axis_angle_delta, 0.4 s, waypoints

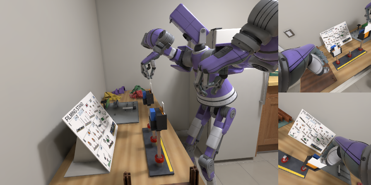R 487 20 1152, -4 -3 -100, 88 -47 -2, 0, tips 15 37 124, 24 50 125, 6 51 124, -10 43 56. L 533 452 1160, -13 -22 -97, -86 51 0, 13, tips 15 -33 124, 24 -60 126, 6 -61 125, -10 -40 66. Base. Camera 914 755 1283, -42 -87 -25, -89 45 -6

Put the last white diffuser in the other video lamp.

right position: 0.0 0.0 -0.9; rotation: 0.01 0.05 -1.00 0.5; thumb: 0.2 1.4 -0.5; index: 0.0 -0.1 -0.1; middle: 0.0 -0.7 -0.4; ring: 0.0 -0.1 0.0
left position: 0.0 0.1 0.0; gripper: 1.2; thumb: 0.0 -0.1 0.1; index: 0.0 -0.1 0.0; ring: 0.0 0.0 0.0
base: 0.0 0.0 0.0
